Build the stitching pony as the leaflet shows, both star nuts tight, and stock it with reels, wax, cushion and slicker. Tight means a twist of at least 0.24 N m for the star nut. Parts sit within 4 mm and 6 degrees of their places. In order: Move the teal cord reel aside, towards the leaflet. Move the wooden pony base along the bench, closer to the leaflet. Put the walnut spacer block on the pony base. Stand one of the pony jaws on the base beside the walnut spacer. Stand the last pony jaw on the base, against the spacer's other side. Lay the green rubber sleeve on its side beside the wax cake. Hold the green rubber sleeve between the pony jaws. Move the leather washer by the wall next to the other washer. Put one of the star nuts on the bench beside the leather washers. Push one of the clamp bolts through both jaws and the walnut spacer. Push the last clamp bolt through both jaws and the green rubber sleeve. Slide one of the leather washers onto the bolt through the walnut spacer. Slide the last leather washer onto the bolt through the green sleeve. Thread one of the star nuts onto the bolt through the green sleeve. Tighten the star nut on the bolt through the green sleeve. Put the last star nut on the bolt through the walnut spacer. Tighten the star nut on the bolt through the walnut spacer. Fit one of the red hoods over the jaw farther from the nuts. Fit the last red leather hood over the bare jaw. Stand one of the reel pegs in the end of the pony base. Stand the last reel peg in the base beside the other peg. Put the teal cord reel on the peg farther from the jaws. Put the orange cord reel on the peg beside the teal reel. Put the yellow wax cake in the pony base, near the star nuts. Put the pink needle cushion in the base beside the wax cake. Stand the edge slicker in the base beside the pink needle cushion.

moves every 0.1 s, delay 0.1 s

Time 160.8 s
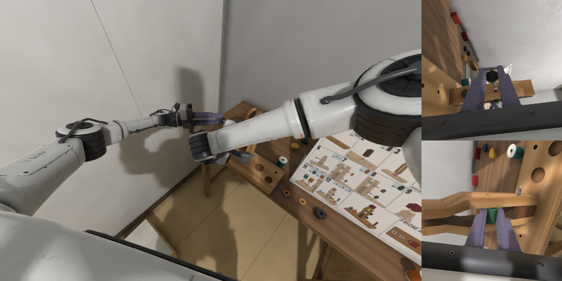C546 R537603348558554561463584461019e557524288 L515601377600500502500400500022e424568312 E515547

R507499507
R507499507
R505500505
R503500503
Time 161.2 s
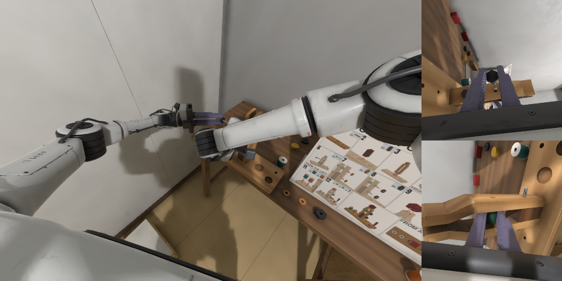C546 R540602351557554562462584461019e560524288 L515601377600500502500400500022e424568312 E515547

R501500502
hold
hold
hold
L501500499
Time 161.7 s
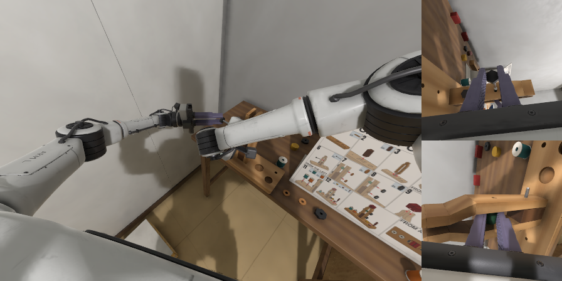C546 R541602352557554562462584461019e560524288 L515601377600500502500400500022e424568312 E515547

L501500498
L502500496500499500500
L503501494
L505500493
